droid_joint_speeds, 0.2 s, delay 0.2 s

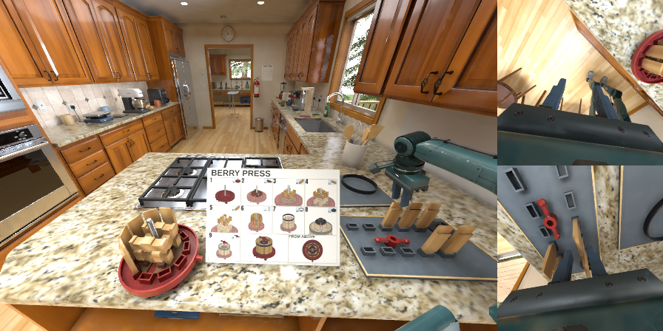R joints 101 84 -100 74 76 -93 -80, 374 -660 153, -8 -24 -97, 94 -35 1, 29. L joints 107 80 -84 105 -81 112 -145, 377 424 270, -1 2 -100, 15 -99 -2, 52. Torso joints 486. Base. Camera 116 -29 526, 83 -28 -48, -31 -95 0

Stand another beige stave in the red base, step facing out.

[-0.08, -0.02, -0.03, -0.03, 0.03, 0.09, 0.06, 1.00, 0.00, 0.00, 0.00, 0.00, 0.00, 0.00, 0.00, 0.52, 0.000, 0.000, 0.000, 0.00]
